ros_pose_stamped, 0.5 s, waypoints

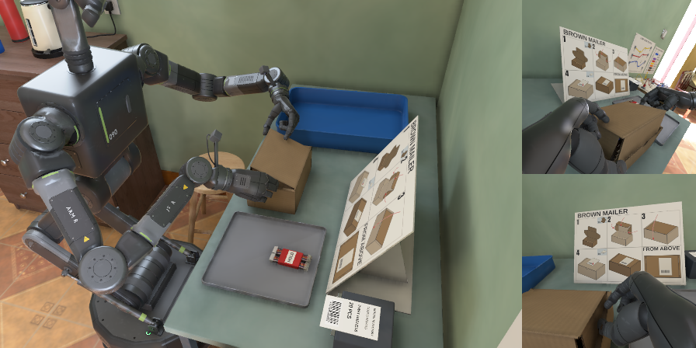R 506 20 888, 25 67 -70, 97 -18 17, 8, tips 15 30 124, 15 64 126, 6 44 74, -10 40 66, -21 39 60. L 465 235 907, -21 -81 -54, -93 34 -15, 43, tips 15 -8 124, 15 -88 125, 6 -43 74, -10 -40 66, -22 -39 59. Base. Camera 770 -780 1617, -26 73 -63, 95 30 -5
right_pose: {position: {x: 0.5057, y: 0.0196, z: 0.8876}, orientation: {x: -0.689, y: -0.614, z: -0.342, w: 0.178}}
right_gripper: {position: 0.0083}
right_thumb: {thumb_x: 0.0153, thumb_y: 0.0304, thumb_z: 0.1243}
right_index: {index_x: 0.0153, index_y: 0.0635, index_z: 0.1258}
right_middle: {middle_x: 0.0063, middle_y: 0.0439, middle_z: 0.0739}
right_ring: {ring_x: -0.0099, ring_y: 0.0401, ring_z: 0.0660}
right_little: {little_x: -0.0211, little_y: 0.0387, little_z: 0.0598}
left_pose: {position: {x: 0.4651, y: 0.2348, z: 0.9073}, orientation: {x: 0.474, y: -0.740, z: 0.323, w: 0.352}}
left_gripper: {position: 0.0425}
left_thumb: {thumb_x: 0.0148, thumb_y: -0.0082, thumb_z: 0.1243}
left_index: {index_x: 0.0154, index_y: -0.0881, index_z: 0.1252}
left_middle: {middle_x: 0.0062, middle_y: -0.0433, middle_z: 0.0743}
left_ring: {ring_x: -0.0095, ring_y: -0.0398, ring_z: 0.0656}
left_little: {little_x: -0.0216, little_y: -0.0393, little_z: 0.0590}
base: {forward: 0.0000, left: 0.0000, turn_left: 0.000}

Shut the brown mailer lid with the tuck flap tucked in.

right_pose: {position: {x: 0.5110, y: 0.0056, z: 0.9027}, orientation: {x: -0.692, y: -0.618, z: -0.337, w: 0.160}}
right_gripper: {position: 0.0271}
right_thumb: {thumb_x: 0.0012, thumb_y: 0.0125, thumb_z: 0.1232}
right_index: {index_x: 0.0153, index_y: 0.0665, index_z: 0.1258}
right_middle: {middle_x: 0.0062, middle_y: 0.0439, middle_z: 0.0735}
right_little: {little_x: -0.0208, little_y: 0.0387, little_z: 0.0599}
left_pose: {position: {x: 0.4644, y: 0.2367, z: 0.8945}, orientation: {x: 0.468, y: -0.783, z: 0.183, w: 0.367}}
left_gripper: {position: 0.0377}
left_thumb: {thumb_x: 0.0148, thumb_y: -0.0083, thumb_z: 0.1243}
left_index: {index_x: 0.0149, index_y: -0.0791, index_z: 0.1252}
left_middle: {middle_x: 0.0063, middle_y: -0.0434, middle_z: 0.0745}
left_ring: {ring_x: -0.0095, ring_y: -0.0399, ring_z: 0.0649}
left_little: {little_x: -0.0214, little_y: -0.0393, little_z: 0.0590}
base: {forward: -0.0001, left: 0.0000, turn_left: 0.000}
